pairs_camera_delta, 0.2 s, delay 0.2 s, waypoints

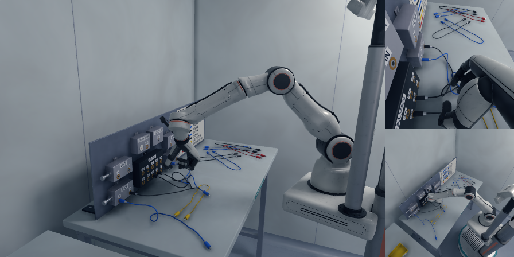R -84 189 1368, -44 83 33, 69 7 72, 26, tips 24 33 155, 24 100 157, 9 62 105, -14 57 94, -30 55 85. Base. Camera 1471, 1 -97 -26

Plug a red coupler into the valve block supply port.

position x=+82 y=-12 z=+76 rotation rx=+1.3 ry=+26.1 rz=-1.0 grip=-1 thumb thumb_x=+0 thumb_y=+0 thumb_z=+0 middle middle_x=+0 middle_y=+0 middle_z=-1 ring ring_x=+0 ring_y=+0 ring_z=+0 little little_x=+0 little_y=+0 little_z=+0 | base forward=+0 left=+0 turn_left=+0.0
